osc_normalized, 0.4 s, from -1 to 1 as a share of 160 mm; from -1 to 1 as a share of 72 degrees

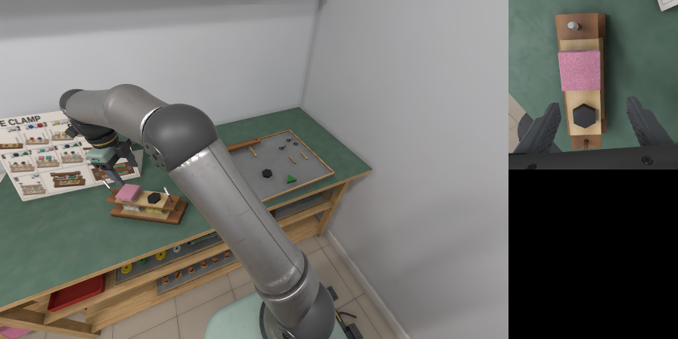R 558 318 942, 0 0 -100, 88 -47 0, 70. Base. Camera 7 118 1393, 64 -28 -71, -39 -92 0

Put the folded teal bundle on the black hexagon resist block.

[0.056, -0.577, 0.034, 0.000, 0.002, 0.134, -0.27, 0.000, 0.000, 0.000]
